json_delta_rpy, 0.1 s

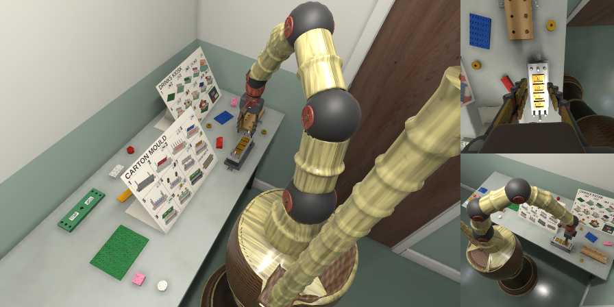R 423 -391 136, -1 -1 -100, -99 -16 1, 47. Base. Camera 41 442 993, 31 -58 -75, -81 -58 11

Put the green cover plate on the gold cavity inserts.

{"arm": {"position": {"x": 4.3, "y": 10.1, "z": 21.5}, "grip": 0.52}}
